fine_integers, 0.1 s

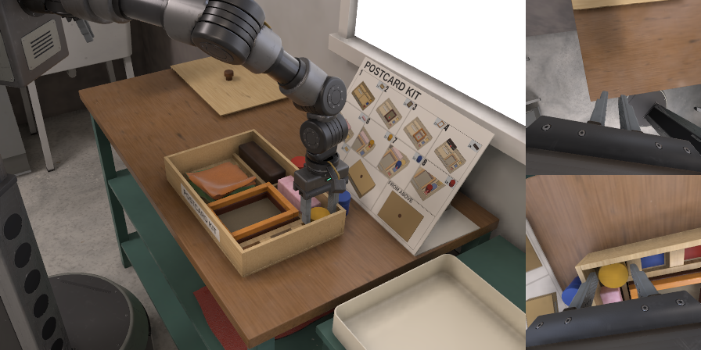R 52 -785 59, -1 -1 -100, -73 68 0, 58. L 497 15 206, 11 -24 -97, -90 -43 0, 20. Base. Camera -880 -931 842, 78 23 -59, 28 -96 0
5190,-78493,5859,12481,-28694,138,5801,49743,1523,20556,25201,-15922,3291,2033,0,0,0

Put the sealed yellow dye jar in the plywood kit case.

5256,-78485,5861,12500,-28692,157,6352,49746,1523,20560,25199,-15921,3292,2033,-1,-2,4
